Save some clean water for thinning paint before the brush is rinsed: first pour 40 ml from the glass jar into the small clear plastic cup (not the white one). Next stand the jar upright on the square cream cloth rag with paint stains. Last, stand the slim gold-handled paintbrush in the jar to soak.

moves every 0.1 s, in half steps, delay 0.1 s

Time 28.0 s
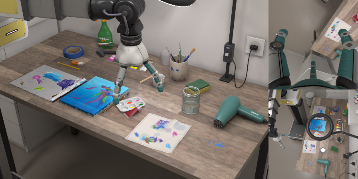C532 R496656502500600500558500581142t500418647i571541647m429541647e472594509

hold
R500502500
R500510500e500510500
R500522500e500522500
R500532500e500532500
R500542500e500540500
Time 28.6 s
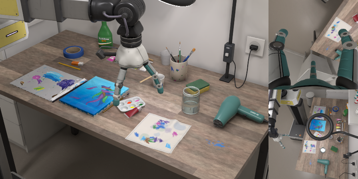C532 R496659502500600500558500581142t500418647i571541647m429541647e472598509

R500550500e500544500
R500560500e500546500
R500558500e500546500
R500560500e500546500
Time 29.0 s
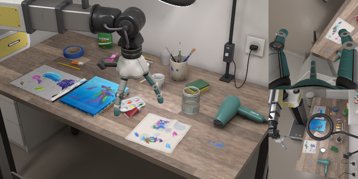C532 R496668502500600500558500581142t500418647i571541647m429541647e472608509

R500558500e500546500
R500560500e500546500
R500560500e500546500
R500560500e500546500
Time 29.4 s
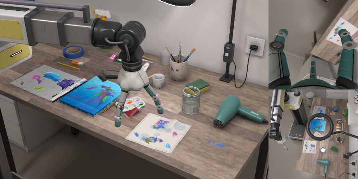C532 R496678502500600500558500581142t500418647i571541647m429541647e472618509

R500558500e500546500
R500558500e500546500
R500560500e500546500
R500558500e500546500
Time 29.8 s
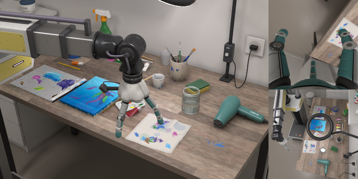C532 R496688502500600500558500581142t500418647i571541647m429541647e472628509

R500558500e500546500
R500560500e500546500
R500558500e500546500
R500558500e500546500
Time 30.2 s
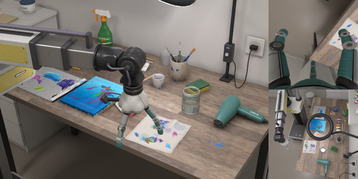C532 R496698502500600500558500581142t500418647i571541647m429541647e472638509

R500558500e500546500
R500554500e500546500
R500544500e500544500
R500530500e500530500
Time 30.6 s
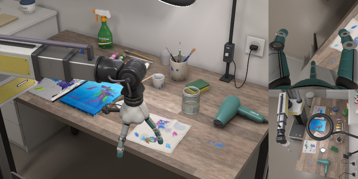C532 R496708502500600500558500581142t500418647i571541647m429541647e472648509

R500514498e500514500
hold
hold
R502500504500498500500
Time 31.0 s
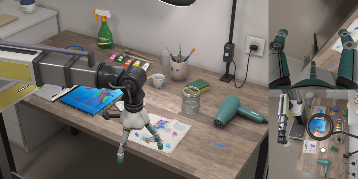C532 R496711502500600500558500581142t500418647i571541647m429541647e472650509

R511500519500490500500t500504500i497498500m503498500
R523500538500480500500t500507500i494496500m506496500
R537500563500466500500t500510500i491495500m509495500
R548500582500456500500t500510500i491495500m509495500
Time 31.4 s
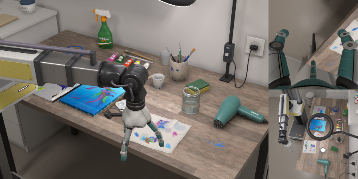C532 R499711507500600500550500587137t500423647i566538647m434538647e476650515

R553500589500450500500t500509500i491495500m509495500
R555500591500450500500t500507500i491495500m509495500
R555498591502450500500t500505500i492495500m508495500
R555498591502450500500t500505500i497498500m503498500
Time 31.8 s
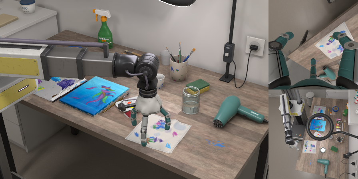C532 R510711526500600499516501599113t500434647i555532647m445532647e487650531

R553500589500450500500t500506500i497498500m503498500
R553500589500450500500t500503501i490495500m510495500
R555500591502452500500t500497500i500500499m500500499
R555500591502452500500t500499500i500500499m500500499
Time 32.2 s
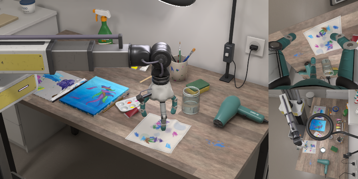C532 R522711545500600499479501598099t500440647i548528647m452528647e498650547

R553500591502450498500t500501499i501500500m499500500
R553500589500450498500t500504499i501501500m499501500
R553500589500450500500
R555500589500450500500
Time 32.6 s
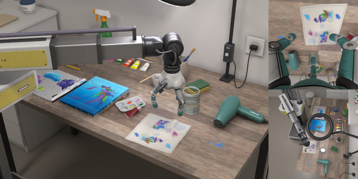C532 R533711564500600499446501584100t500440647i550529647m450529647e510650563

R555500589502452500500
R553500589502452500500i501500500m499500500
R553500591502450500500
R553500589500452500500
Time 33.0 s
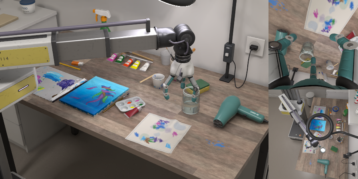C532 R544711583500600500420500560101t500441646i551529647m449529647e521650580

R546500574500458500500
R535500559500468500500
R523500540502478500500
R516500527502486500500
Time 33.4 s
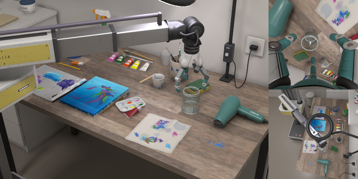C532 R553711597500600499406500535101t500441646i551529647m449529647e530650592

R509500513500492498500
hold
R498500500500500500500
hold
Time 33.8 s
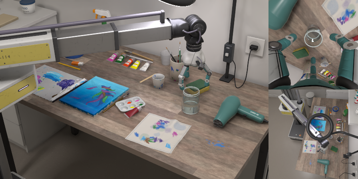C532 R554711600500600500405500530101t500441646i551529647m449529647e531650593

R500502500
R500510500e500510498
R500524500e500526498
R500542500e500538498
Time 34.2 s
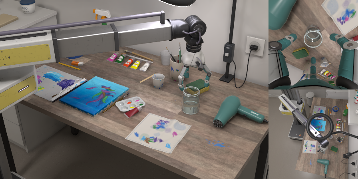C532 R554713600500600500405500531101t500441646i551529647m449529647e531652593

R500554500e500546498
R500560500e500548498
R500558500e500546498
R500556500e500546498
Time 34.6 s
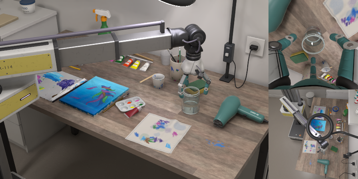C532 R554723600500600500405500531101t500441646i551529647m449529647e531662593

R500548500e500546500
R500532500e500534500
hold
hold
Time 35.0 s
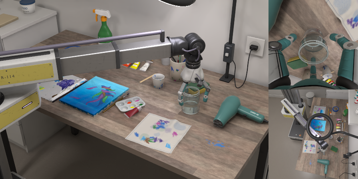C532 R554730600500600500405500531101t500441646i551529647m449529647e531669593

hold
R500500500
hold
Rt500504500i497498500m503498500
Rt500507500i494497500m506497500
Rt500510500i491495500m509495500
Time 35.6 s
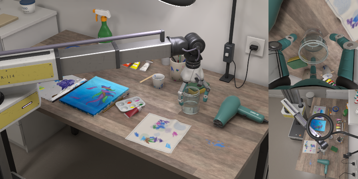C532 R554730600500600500405500531096t500445646i549528647m451528647e531668593

Rt500509500i490494500m510494500
Rt500507500i490494500m510494500
Rt500505500i490494500m510494500
Rt500507500i496498500m504498500
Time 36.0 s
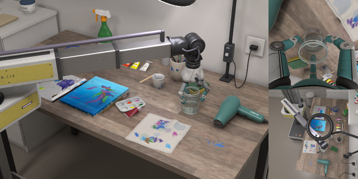C532 R554730600500600500405500531073t500454646i539522647m462522647e531668593

Rt500504500i501501500m501500500
Ri494497499m506497499
Rt500511498i482490496m518490496
Rt500520495i472483490m527484490
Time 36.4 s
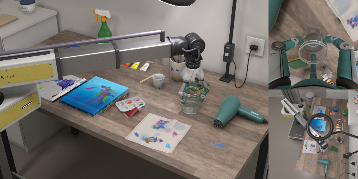C532 R554730600500600500405500531070t500456647i538522647m464521647e531668593

Rt500523494i470483489m529483489
hold
Rt500522494
hold
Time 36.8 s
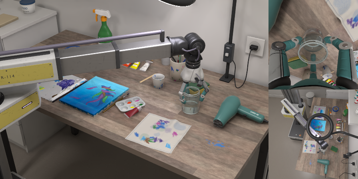C532 R554730600500600500405500531068t500457646i537521646m465520646e531668593

hold
R500496500
R500486500e500486498
R498474500e500476498
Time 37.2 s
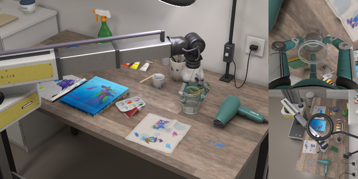C532 R555729600500600500405500531068t500457646i537521646m465520646e531667593

R498474500e498476498
R500484500
hold
hold
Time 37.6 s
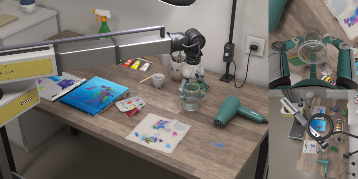C532 R555725600500600500405500531068t500457646i537521646m465520646e531664593

R496500500
R479500510498500496500
R456498523497498492500
R429496538493496485500
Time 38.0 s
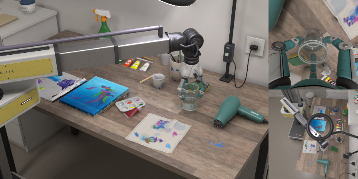C532 R550726602503600499405503530068t500457646i537521646m465520646e525664596

R412496549491496481500
R401494556492498479500
R401494554491498481500
R401492554491498481500
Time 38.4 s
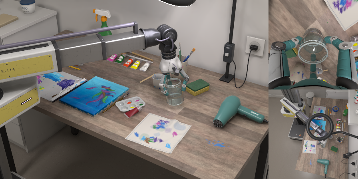C532 R531725613516598493405518527068t500457646i537521646m465520646e499664607

R403490556491496481500
R405488559489496481500
R409486561489496481500
R414484569490496479500
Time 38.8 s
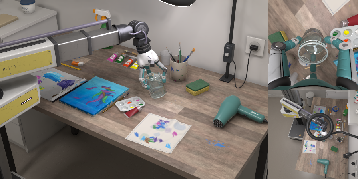C532 R512722625530594486408533523068t500457646i537521646m465520646e473664620

R423482578490496479500
R441480590489498481500
R456480597489498481500
R478480605491496483500
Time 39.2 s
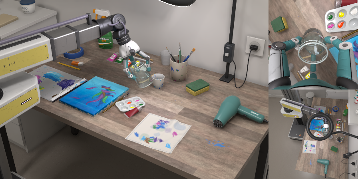C532 R499718643544588480414547518068t500457646i537521646m465521646e454664638

R495480608491496485500
R513482607491496487500
R528484603493498487500
R540486598495498490500
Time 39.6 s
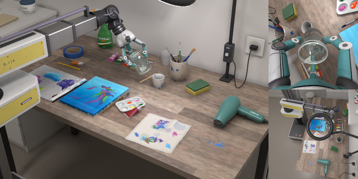C532 R501714665553581476419557513068t500457646i537522646m465521646e453664660

R548486596495498492500
R555488595495498492500
R559486591495496492500
R563486587495496492500
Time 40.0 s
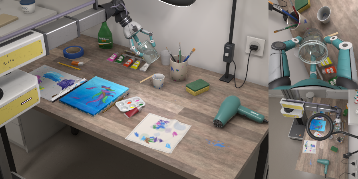C532 R513711685558577473422562509068t500457646i536522646m465521646e462664681

R565484584495498492500
R572484580495500490500
R577482570495500488500
R578480548497500488500
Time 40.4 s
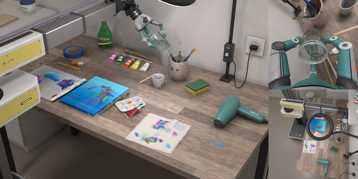C532 R528708702563572471426567506068t500457646i536522646m465521646e474664699

R574480526497500488500
R564480499497500488500
R555482484497502490500
R546484478499502492500
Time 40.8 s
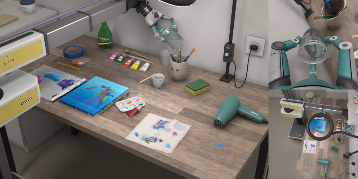C532 R542705703568566469432573505068t500457646i536522646m465521646e485664703

R540486481499500492500
R531488484498500494500
R525490488498500494500
R517492491
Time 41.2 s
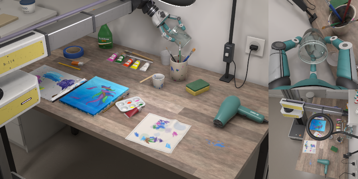C532 R550702700571562468435576505068t500457646i536522646m465521646e490664700

R511494493500502496500
hold
Ri472482489m529485489
hold
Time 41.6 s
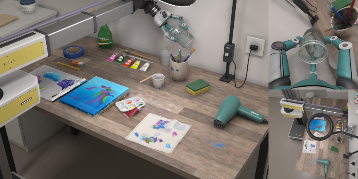C532 R551702699572562467436577505068t500457646i537521646m465521646e491664700

hold
hold
hold
hold
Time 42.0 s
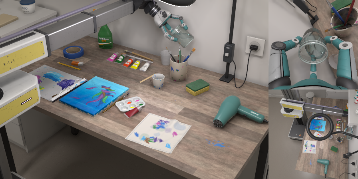C532 R551702699572562467436577505068t500457646i537521646m465521646e491664700

hold
hold
hold
Ri471483489m528483489
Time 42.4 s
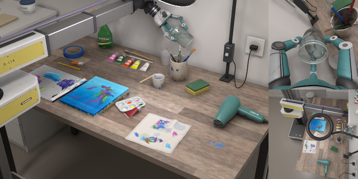C532 R551702699572562467436577505068t500457646i537521646m465521646e491664700

R498502500
R498512500e498516500
R498528500e498530500
R500544500e502540498
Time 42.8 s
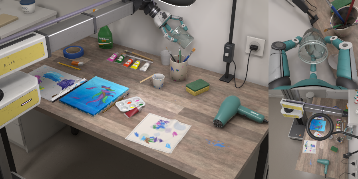C532 R551705699572561467436577505068t500457646i537521646m465521646e491667700

R500556500e504546498
R500556498e504546498
R498552498e500546498
R498548500e500546500
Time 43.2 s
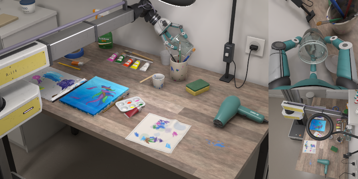C532 R551716699571563468435576506068t500457646i537521646m465521646e492677700

R498548500e500546500
R500544500e498546502
R500532500e496540502
hold
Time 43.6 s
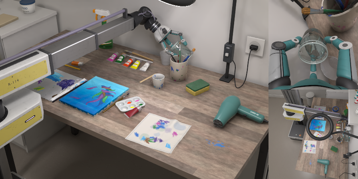C532 R551725699572562467436577505068t500457646i537521646m465521646e491687700

hold
hold
hold
hold
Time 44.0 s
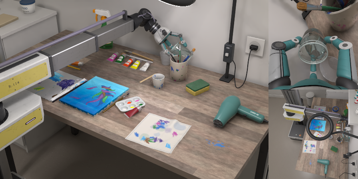C532 R551725699572561467437577505068t500457646i537521646m465521646e491687700

R498494500496500498500
R496486502495500494500
R487470507491498485500
R481456511488498477500
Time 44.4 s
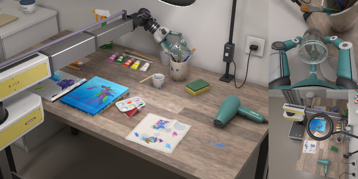C532 R550722700575557465440580502068t500457646i537521646m465521646e489687701

R485450507488500475500
R496454500490500477500
R504460496492500479500
R506464498493500481500
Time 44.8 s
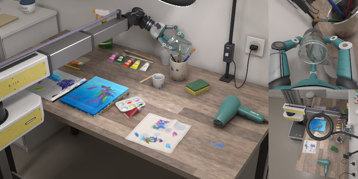C532 R549712700583541462454589496068t500457646i537521646m465521646e483687704

R506468498493500485500
R504472498493500487500
R502474498495500488500
R498482500497500492500
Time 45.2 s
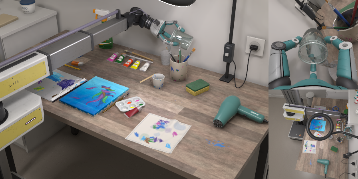C532 R550707700586532461462592492068t500457646i537521646m465521646e482687704

R490516503503500508500t500523494i470482489m529482489
R484548505510500523500
R486560505514500529500
R490554503512500527500
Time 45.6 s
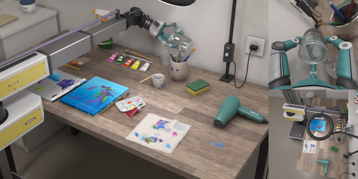C532 R548714701582544463451587497068t500457646i537521646m465521646e483687704

R496532502507500517500
R498512502
hold
hold
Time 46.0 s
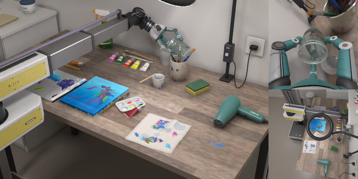C532 R547719701578552464445583500068t500457646i537521646m465521646e484687704

hold
hold
hold
hold
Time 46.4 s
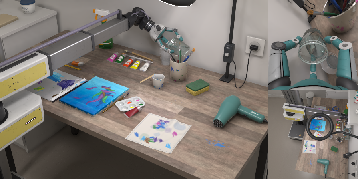C532 R547719701578552464445583500068t500457646i537521646m465521646e484687704

hold
hold
R498492500
R498478500e498480500
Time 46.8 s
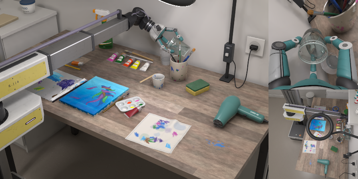C532 R547718701578551464445583500068t500457646i537521646m465521646e484687704

R498462498e498466500
R500446498e498456500
R500440500e498454502
R500442500e498454502
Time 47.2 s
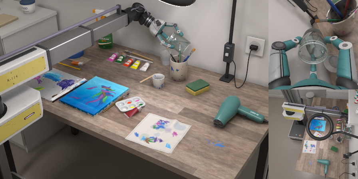C532 R547709701579550464446584499068t500457646i537521646m465521646e484678704

R498446500e498454500
R498446500e498454500
R498448500e500454500
R500454500e502454500
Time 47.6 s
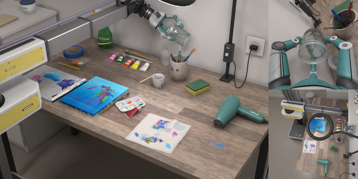C532 R547699701579550464446584499068t500457646i537521646m465521646e484668704

R500466500m530483489e504462498
hold
hold
hold
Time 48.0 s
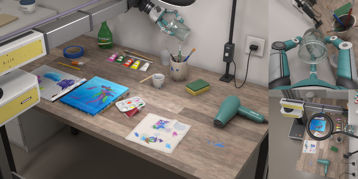C532 R547695702578551464445583500068t500457646i537521646m465521646e484663704

hold
hold
R483510509508504505500
R464524521515506509500
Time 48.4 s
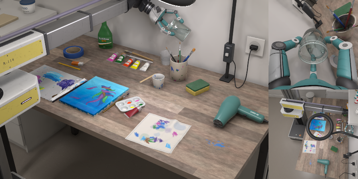C532 R546696702577553464444583502068t500457646i537521646m465521646e484664704

R441538535523510516500
R427546540528514520500
R416546525530516521500
R412540497526514520500
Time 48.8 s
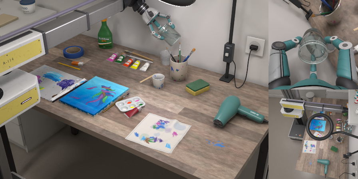C532 R531706709567568469435573522068t500457646i537521646m465521646e476664707

R421526454517508515500
R436514421507502509500
R450504400
R458498394496498500500
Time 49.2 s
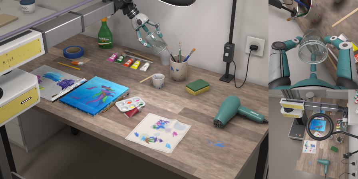C532 R517709695560575473431566530068t500457646i537521646m465521646e466663692

R464494393494496498500
R466492393492494497500
R471490391492494497500
R475490392490496495500
